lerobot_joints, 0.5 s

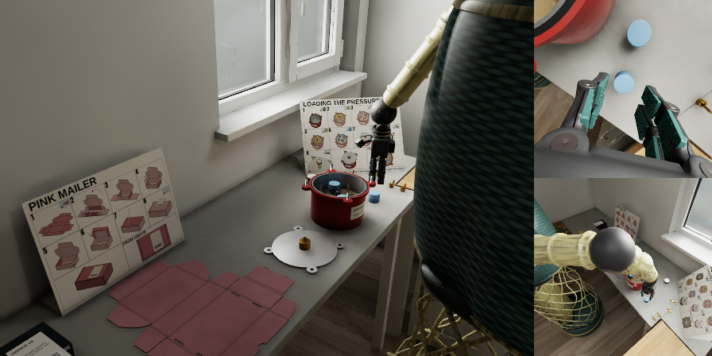R joints 113 36 18 101 -71 -31 -5, 692 -366 102, -1 1 -100, 72 -70 -1, 49. Torso joints 838. Base. Camera -343 757 810, 76 -49 -44, -54 -84 0
{"j1.pos": 112.7, "j2.pos": 35.6, "j3.pos": 17.6, "j4.pos": 100.6, "j5.pos": -70.6, "j6.pos": -31.3, "j7.pos": -4.7, "grip.pos": 43, "t1.pos": 837.9, "forward.pos": 0.0, "left.pos": 0.0, "turn_left.pos": 0.0}

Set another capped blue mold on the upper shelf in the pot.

{"j1.pos": 111.0, "j2.pos": 34.6, "j3.pos": 17.4, "j4.pos": 99.8, "j5.pos": -72.2, "j6.pos": -29.6, "j7.pos": -6.7, "grip.pos": 43, "t1.pos": 838.0, "forward.pos": 0.0, "left.pos": 0.0, "turn_left.pos": 0.0}
